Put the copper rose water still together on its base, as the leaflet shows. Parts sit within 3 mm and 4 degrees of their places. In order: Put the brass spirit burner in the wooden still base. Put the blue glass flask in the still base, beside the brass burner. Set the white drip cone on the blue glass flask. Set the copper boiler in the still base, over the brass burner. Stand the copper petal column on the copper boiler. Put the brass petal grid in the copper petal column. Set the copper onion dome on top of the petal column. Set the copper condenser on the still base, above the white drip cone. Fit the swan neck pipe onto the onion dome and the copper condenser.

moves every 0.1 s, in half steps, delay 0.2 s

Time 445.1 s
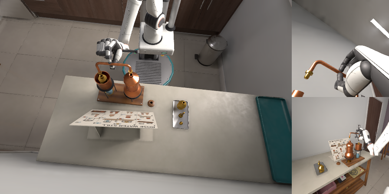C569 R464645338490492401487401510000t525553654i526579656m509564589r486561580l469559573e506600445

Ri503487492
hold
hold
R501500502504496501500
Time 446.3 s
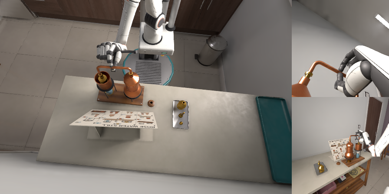C569 R464650338496498400487401502000t525553654i527578656m509564589r486561580l469559573e504600445

R500508500
R501504502
hold
hold
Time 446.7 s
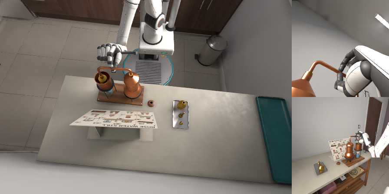C569 R464652338496498400487401502000t525553654i527579656m509564589r486561580l469559573e503601444

hold
R500500500t501506498i501493496
Rt500499500i500499500
Ri500501500
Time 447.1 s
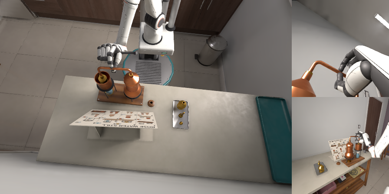C569 R464652338496498400487401502000t525553654i527579656m509564589r486561580l469559573e503601444

Rt500498500i500501500
Rt500498500i500502500
Rt500497500i500502500
Rt500492500i499510499m500498506r500497504l501498503
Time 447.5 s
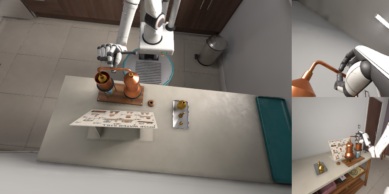C569 R464653338496498400487401502000t525551654i527581657m509564589r486561580l469559573e503601444

Rt500492500i498510499m500499508r500498504l501497505
Ri498507500m500500508r500497509l501498507
Rt499498501m500500508r500499506l500499504
Rm500499507r500500505l500500502
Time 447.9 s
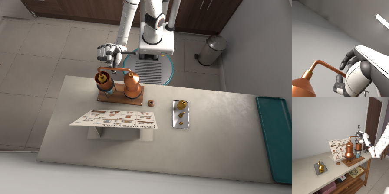C569 R464653338496498400487401502012t525543654i526591656m509563596r486559584l469557577e503601444

Ri499500500m500499506r500500503l500500502
R501496512r500500503l501500502
R502492529502500501500r500500503l501500502
R504478536508500500500r500499502l501500502
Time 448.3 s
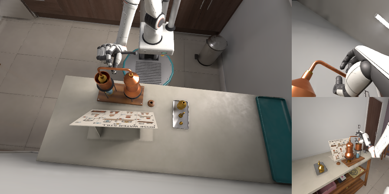C569 R464652339496498400487401502013t524542655i524592656m509562605r486558591l469556581e503601444

R502458529518500497500r500499502l500500502
R503444520524500498500
R502440516529500498500l500499501
R502438516531500500500
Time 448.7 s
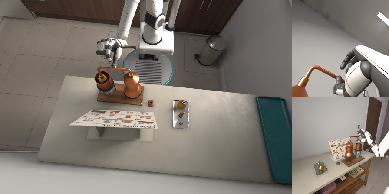C569 R464647344496507400486401494013t524542655i524592656m509562605r486557594l469556583e515596459

R502434514533502499500
R502430514535502499500
R502434514531502498500
R499446513525504499500
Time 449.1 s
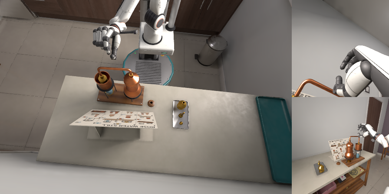C569 R465633347497533406485407468013t524542655i524592656m509562605r486557594l469555584e536596478

R498466507515504500500
hold
R500498500
hold
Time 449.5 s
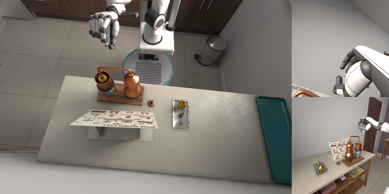C569 R465626349496544410484411457013t524542655i524592656m509562605r486557594l469555584e543598484

R500500500500500500500
R500500500
hold
hold
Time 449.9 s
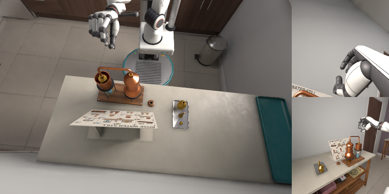C569 R465626349496544410484411457013t524542655i524592656m509562605r486557594l469555584e543598484

hold
hold
hold
hold
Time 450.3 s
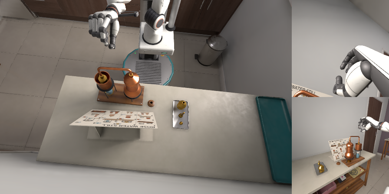C569 R465626349496544410484411457013t524542655i524592656m509562605r486557594l469555584e543598484

hold
hold
hold
hold
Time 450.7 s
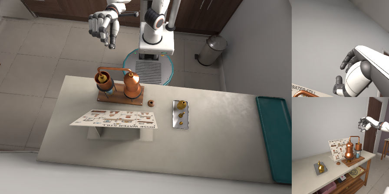C569 R465626349496544410484411457013t524542655i524592656m509562605r486557594l469555584e543598484

done
